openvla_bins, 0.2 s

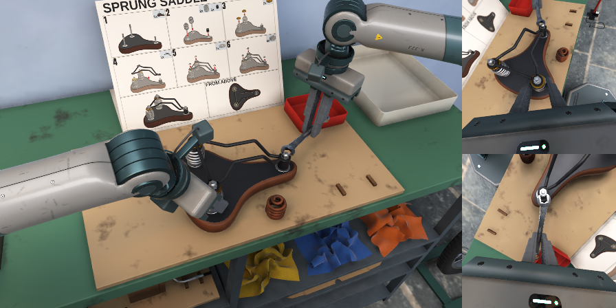R 178 -57 883, -7 68 73, -75 -52 41, 12. L -36 82 741, 31 27 91, 75 52 -41, 38. Base. Camera 676, 8 -68 -73

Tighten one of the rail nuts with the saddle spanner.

129 130 126 128 132 132 0 128 128 128 128 128 128 57 128 128 128
